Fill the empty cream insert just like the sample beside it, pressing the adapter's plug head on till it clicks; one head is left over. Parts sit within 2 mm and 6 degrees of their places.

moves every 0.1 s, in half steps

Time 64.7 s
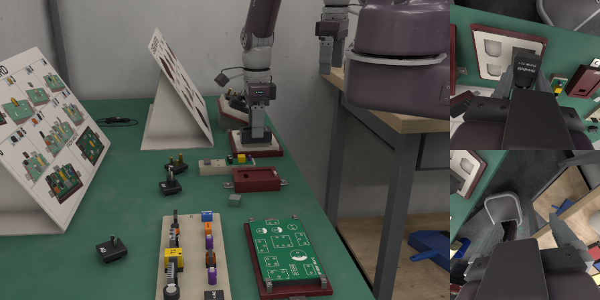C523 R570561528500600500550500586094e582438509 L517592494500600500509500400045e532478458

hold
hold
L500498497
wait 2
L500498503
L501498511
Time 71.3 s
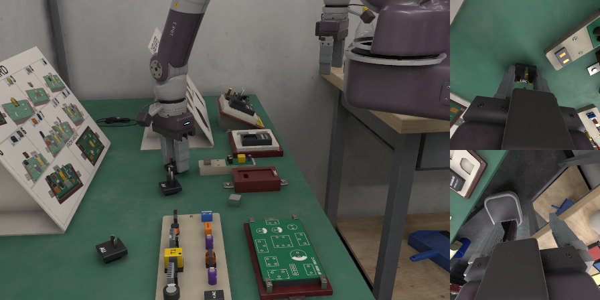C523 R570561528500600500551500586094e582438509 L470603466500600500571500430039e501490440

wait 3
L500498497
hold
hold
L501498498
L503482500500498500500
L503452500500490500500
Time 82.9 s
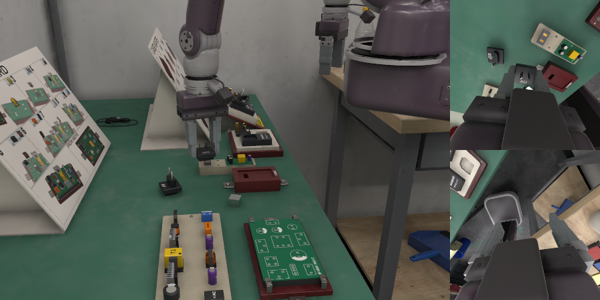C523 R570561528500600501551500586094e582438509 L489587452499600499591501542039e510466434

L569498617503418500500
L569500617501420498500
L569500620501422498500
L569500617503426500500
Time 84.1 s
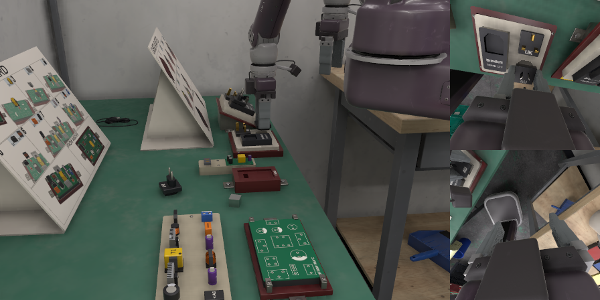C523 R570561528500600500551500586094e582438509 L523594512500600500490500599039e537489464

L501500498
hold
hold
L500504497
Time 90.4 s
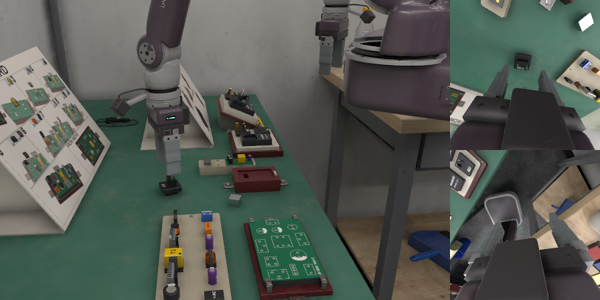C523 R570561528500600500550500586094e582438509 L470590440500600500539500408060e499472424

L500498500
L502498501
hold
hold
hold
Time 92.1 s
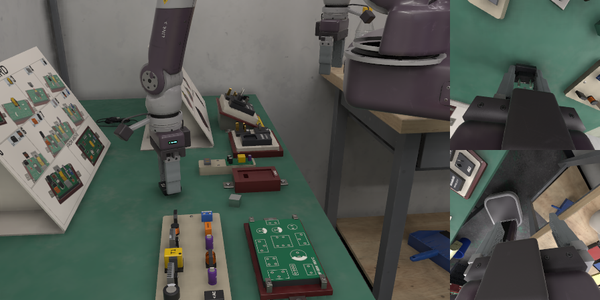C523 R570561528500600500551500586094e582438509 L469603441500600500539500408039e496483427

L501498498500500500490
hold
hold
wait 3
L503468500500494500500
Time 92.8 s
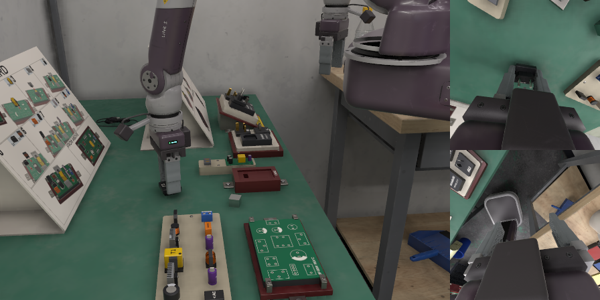C523 R570561528500600500551500586094e582438509 L469603441500600500539500408039e496483427

L506438505500482500500
L524430528500452500500
L543442549498426499500
L552460559498414499500
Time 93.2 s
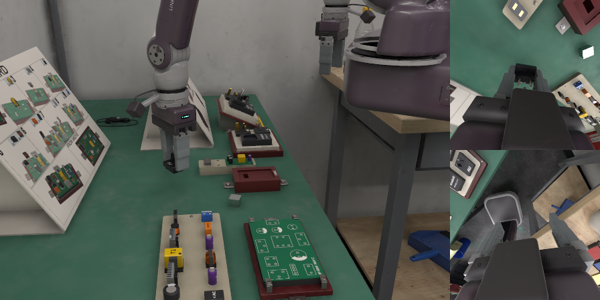C523 R570561528500600500551500586094e582438509 L474591447500600500566500425039e502472429

L551476561500410500500
L551486558500410500500
L548490555500410500500
L547494553501408498500
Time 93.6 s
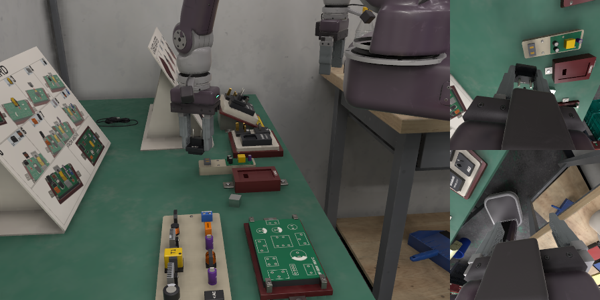C523 R570561528500600500550500586094e582438509 L484587459499600500598501481039e510469437

L547496553501408498500
L546498551500412500500
L546498551500410500500
L544498550500412500500
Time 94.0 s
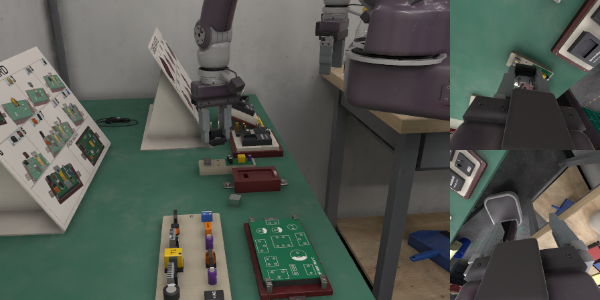C523 R570561528500600500551500586094e582438509 L494587471499600500589501546039e516470444

L546498551500412500500
L548498555500410500500
L549500557503412500500
L554500563502412501500
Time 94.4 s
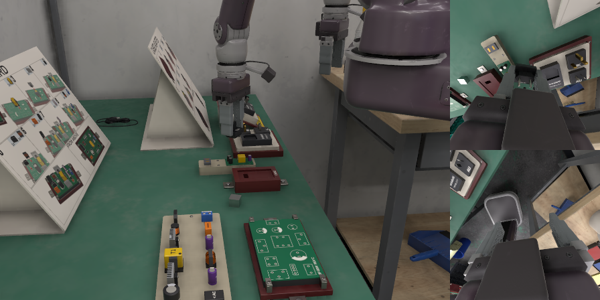C523 R570561528500600500551500586094e582438509 L504587483500600500543501590039e524472451

L557502563500414500500
L549510554500430500500
L535520537503452500500
L519516518503476500500
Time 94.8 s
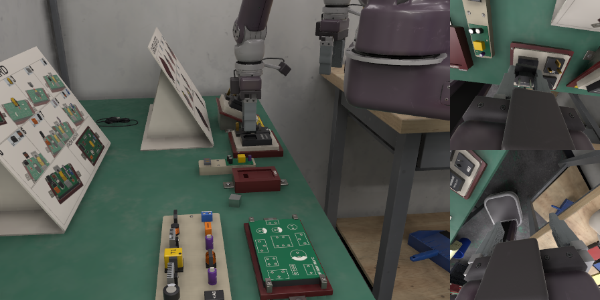C523 R570561528500600500551500586094e582438509 L514589495500600499493501600039e531477457

hold
hold
hold
hold
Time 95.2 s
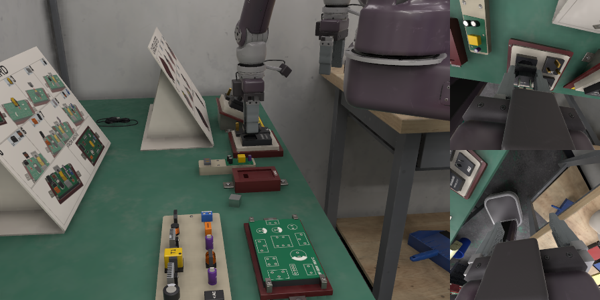C523 R570561528500600500550500586094e582438509 L514590496500600500490500600039e531477457

hold
L500502497
L500506497
L498508499500498500500
L498510499
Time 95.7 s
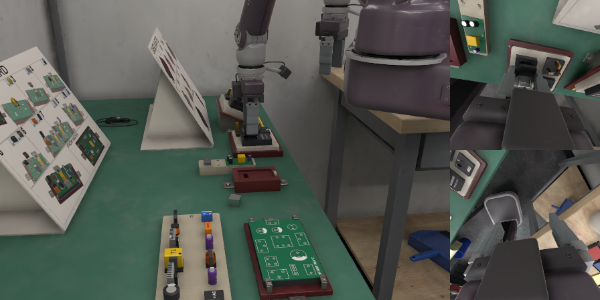C523 R570561528500600500551500586094e582438509 L514591496500600500490500599039e531479458

L498508499
L500504497
L498504496
L498506496
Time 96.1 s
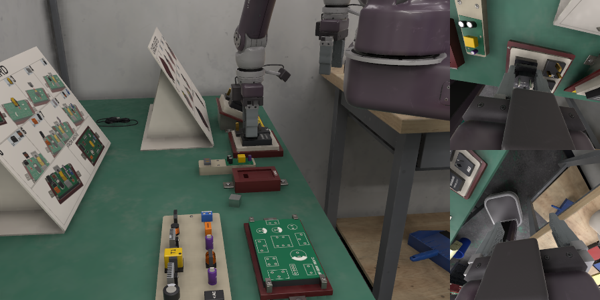C523 R570561528500600500551500586094e582438509 L514593496500600500489500599039e530480458

L500506497
L501506498
L501504498
hold
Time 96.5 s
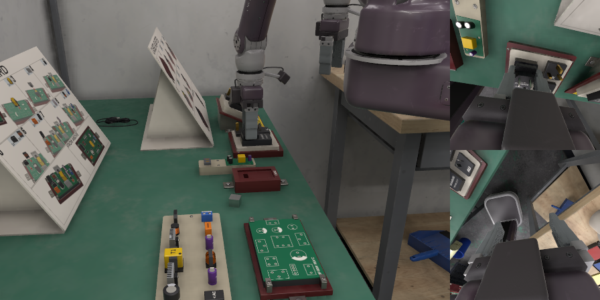C523 R570561528500600500551500586094e582438509 L514594496500600500489500599039e530481458

hold
L500506497
L500508497
L500512497
L500514497
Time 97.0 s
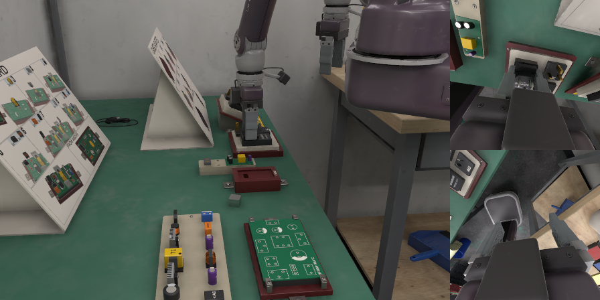C523 R570561528499600500551500586094e582438509 L514595496500600500489500599039e530482458

hold
hold
L500506497
L500498497
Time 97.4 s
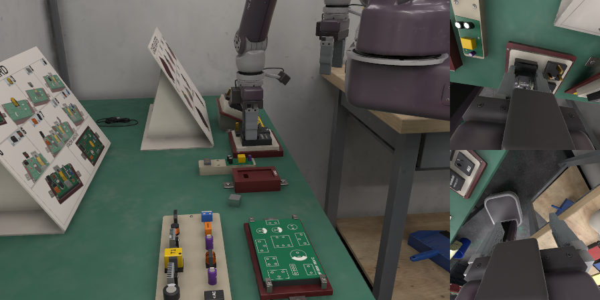C523 R570561528499600500551500586094e582438509 L514595496499600500489500599039e530482458

L500494497
L500492497
hold
L503494497
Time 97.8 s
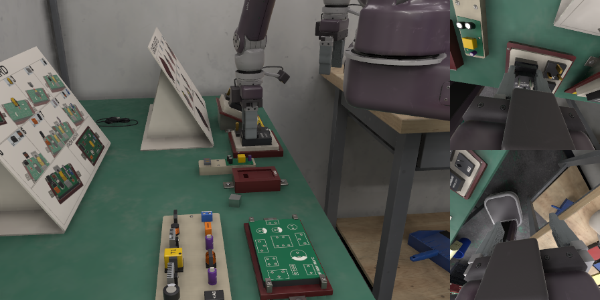C523 R570561528500600500551500586094e582438509 L513594496500600500489500599039e530481458

hold
hold
L500502497
L500506497
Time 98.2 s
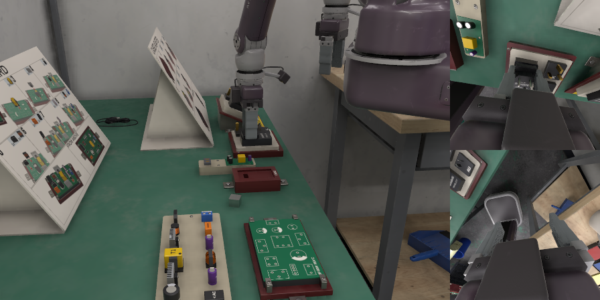C523 R570561528500600500551500586094e582438509 L514594496500600500489500599039e530481458

hold
L501500498500500500510
L501500498500500500509
hold
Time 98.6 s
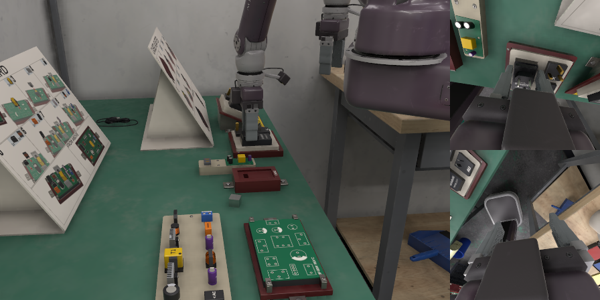C523 R570561528500600500551500586094e582438509 L514595496500600500489500599048e530482458

hold
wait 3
L500466497
L501430498500500500527
L511398499
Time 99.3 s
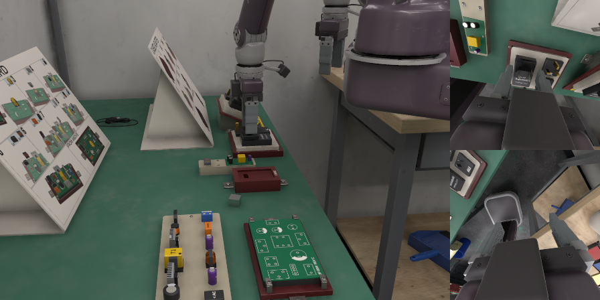C523 R570561528500600500551500586094e582438509 L513590496500600500489500599048e531476457

L521382500500500500538
L530396502
L531428500
L521460500
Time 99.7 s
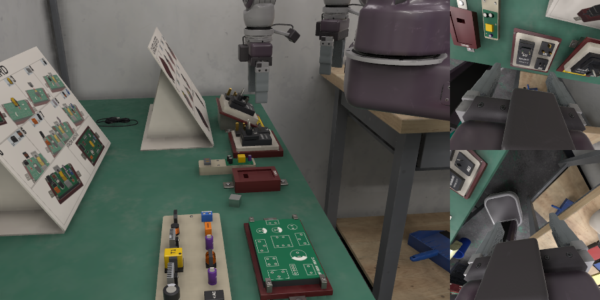C523 R570561528500600500551500586094e582438509 L519568496499600501489499599094e536461451

L507484498
hold
L500498497
hold
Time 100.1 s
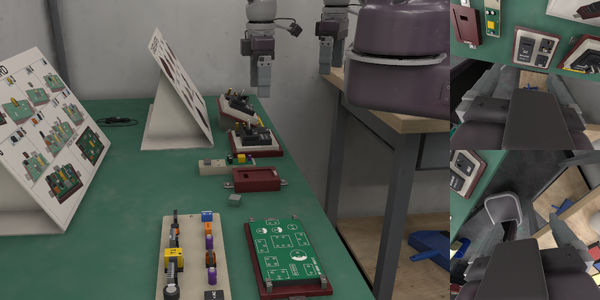C523 R570561528500600500550500586094e582438509 L520566496500600500489500599094e537459451

hold
hold
hold
hold
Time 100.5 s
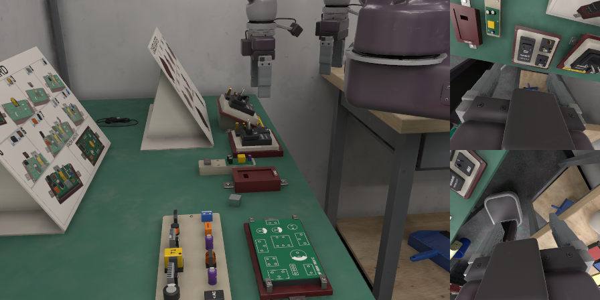C523 R570561528500600500551500586094e582438509 L520566496500600500489500599094e537459451

hold
hold
hold
hold
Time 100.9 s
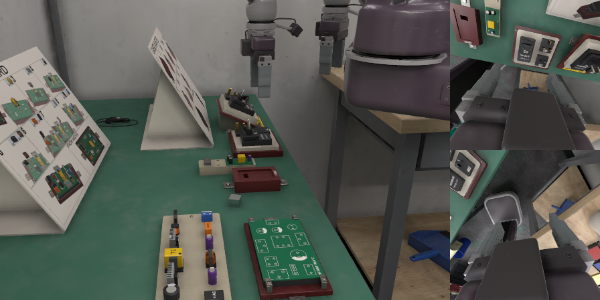C523 R570561528500600500551500586094e582438509 L520566496500600500489500599094e537459451

done
